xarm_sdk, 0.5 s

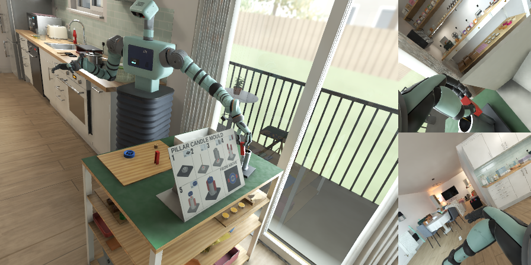R 370 -324 330, 72 66 -20, 68 -73 3, 81, tips 13 -10 103, 18 89 104, 3 90 105. L 276 785 185, 6 9 -99, -28 -95 -10, 15, tips 12 -25 104, 20 -51 105, 5 -54 105. Base. Camera 1422 911 723, -87 -28 -42, -37 92 16
right.set_servo_cartesian([370.3, -324.2, 329.9, 172.5, -78.1, 50.0])
right.set_gripper_position(850)
right.move_thumb(12.6, -10.3, 103.3)
right.move_index(17.8, 89.0, 104.3)
right.move_middle(3.4, 89.6, 105.3)
left.set_servo_cartesian([275.8, 785.1, 185.3, -174.1, -1.9, -16.5])
left.set_gripper_position(159)
left.move_thumb(12.5, -24.8, 104.4)
left.move_index(20.4, -51.2, 104.8)
left.move_middle(4.9, -53.8, 105.3)
base.move(0.0, 0.0, 0.0)

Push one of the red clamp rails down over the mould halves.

right.set_servo_cartesian([370.1, -324.3, 329.9, 173.0, -78.2, 49.6])
left.set_servo_cartesian([274.3, 783.1, 177.3, -174.1, 1.9, -20.5])
left.set_gripper_position(1)
left.move_thumb(12.3, -29.7, 103.2)
left.move_index(19.9, -49.8, 104.2)
left.move_middle(4.9, -49.9, 104.0)
